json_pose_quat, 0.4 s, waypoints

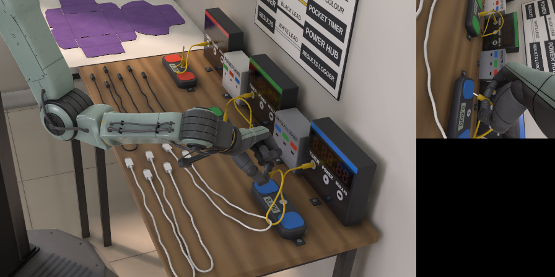R 704 133 858, 65 11 -75, -14 99 3, 0, tips 22 43 128, 25 66 131, 8 55 76, -14 52 67. Base. Camera 1005 -902 1702, -34 75 -57, 90 43 4
{"arm": {"position": [0.704, 0.133, 0.858], "rotation": [0.353, -0.061, 0.933, 0.038], "gripper": 0.000, "thumb": [0.022, 0.043, 0.128], "index": [0.025, 0.066, 0.131], "middle": [0.008, 0.055, 0.076], "ring": [-0.014, 0.052, 0.067]}, "base": [0.000, 0.000, 0.000]}

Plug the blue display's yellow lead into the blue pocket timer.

{"arm": {"position": [0.739, 0.129, 0.867], "rotation": [0.489, -0.177, 0.845, 0.124], "thumb": [0.026, 0.065, 0.115], "index": [0.030, 0.044, 0.116], "middle": [0.008, 0.055, 0.075], "ring": [-0.014, 0.053, 0.066]}}
